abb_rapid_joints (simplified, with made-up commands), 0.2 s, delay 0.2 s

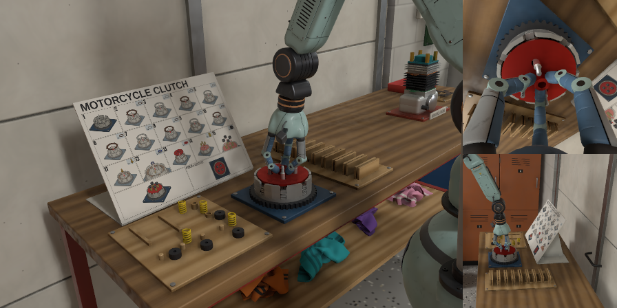R joints 1 24 123 4 20 -6, 428 1 922, 13 2 -99, 99 4 13, 16, tips 0 -15 146, 16 8 146, -13 8 146. Torso joints 306. Base. Camera -214 694 1334, 72 -59 -37, -65 -75 -6
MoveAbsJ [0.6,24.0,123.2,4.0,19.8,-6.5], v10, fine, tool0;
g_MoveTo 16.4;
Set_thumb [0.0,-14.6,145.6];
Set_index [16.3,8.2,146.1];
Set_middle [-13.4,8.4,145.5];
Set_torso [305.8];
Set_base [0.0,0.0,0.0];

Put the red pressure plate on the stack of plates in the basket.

MoveAbsJ [0.5,24.6,123.0,4.1,19.3,-6.6], v20, fine, tool0;
g_MoveTo 1.6;
Set_thumb [0.0,2.5,136.5];
Set_index [-7.2,-5.4,130.9];
Set_middle [9.2,-0.3,132.5];
